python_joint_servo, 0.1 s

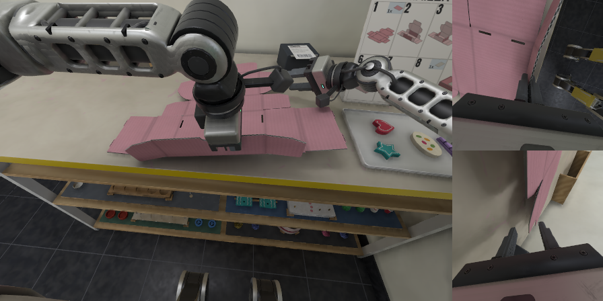R joints 67 41 -68 72 -72 34 16, 657 -143 69, 59 69 -43, -17 63 76, 45. L joints 96 26 -87 120 83 -84 6, 367 12 88, 22 -16 -96, -97 -3 -22, 3. Torso joints 345. Base. Head 5 50. Camera 117 7 363, 64 6 -77, 9 -100 0
right.servo_j([1.165, 0.710, -1.180, 1.256, -1.252, 0.590, 0.277])
right.gripper.move(0.045)
left.servo_j([1.671, 0.452, -1.523, 2.101, 1.456, -1.459, 0.106])
left.gripper.move(0.003)
torso.move(0.345)
base.move(0.000, 0.000, 0.000)
head.move(0.088, 0.872)

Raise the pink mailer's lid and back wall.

right.servo_j([1.158, 0.669, -1.175, 1.206, -1.241, 0.592, 0.253])
left.servo_j([1.669, 0.455, -1.522, 2.102, 1.456, -1.455, 0.107])
head.move(0.090, 0.870)
